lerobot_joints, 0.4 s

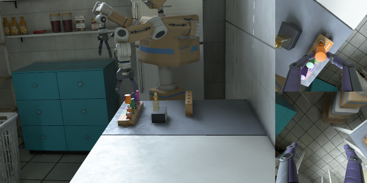R joints 131 42 -103 127 -84 32 83, 308 -269 271, 0 0 -100, 0 100 0, 126, tips 0 -74 146, 0 74 147. L joints 102 11 -134 36 -73 40 -74, 533 328 143, 0 0 -100, 98 -18 0, 25, tips 0 20 145, 0 -21 146. Torso joints 529. Base. Camera 1321 1584 581, -54 -80 -27, -81 58 -7
{"right_j1.pos": 131.2, "right_j2.pos": 42.3, "right_j3.pos": -103.3, "right_j4.pos": 126.5, "right_j5.pos": -84.0, "right_j6.pos": 32.2, "right_j7.pos": 82.6, "right_grip.pos": 100, "right_thumb_x.pos": 0.0, "right_thumb_y.pos": -74.4, "right_thumb_z.pos": 146.1, "right_index_x.pos": 0.0, "right_index_y.pos": 73.7, "right_index_z.pos": 146.7, "left_j1.pos": 102.4, "left_j2.pos": 11.5, "left_j3.pos": -133.8, "left_j4.pos": 36.1, "left_j5.pos": -72.6, "left_j6.pos": 39.6, "left_j7.pos": -73.7, "left_grip.pos": 20, "left_thumb_x.pos": 0.0, "left_thumb_y.pos": 20.2, "left_thumb_z.pos": 145.3, "left_index_x.pos": 0.0, "left_index_y.pos": -21.2, "left_index_z.pos": 146.0, "t1.pos": 529.1, "forward.pos": 0.0, "left.pos": 0.0, "turn_left.pos": 0.0}

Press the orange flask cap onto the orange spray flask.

{"right_j1.pos": 131.2, "right_j2.pos": 42.2, "right_j3.pos": -103.3, "right_j4.pos": 126.5, "right_j5.pos": -84.0, "right_j6.pos": 32.2, "right_j7.pos": 82.7, "right_grip.pos": 100, "right_thumb_x.pos": 0.0, "right_thumb_y.pos": -74.4, "right_thumb_z.pos": 146.1, "right_index_x.pos": 0.0, "right_index_y.pos": 73.6, "right_index_z.pos": 146.8, "left_j1.pos": 102.7, "left_j2.pos": 12.9, "left_j3.pos": -131.8, "left_j4.pos": 38.2, "left_j5.pos": -73.1, "left_j6.pos": 37.3, "left_j7.pos": -73.4, "left_grip.pos": 8, "left_thumb_x.pos": 0.0, "left_thumb_y.pos": 6.6, "left_thumb_z.pos": 140.2, "left_index_x.pos": 0.0, "left_index_y.pos": -0.2, "left_index_z.pos": 137.7, "t1.pos": 529.1, "forward.pos": 0.0, "left.pos": 0.1, "turn_left.pos": 0.0}
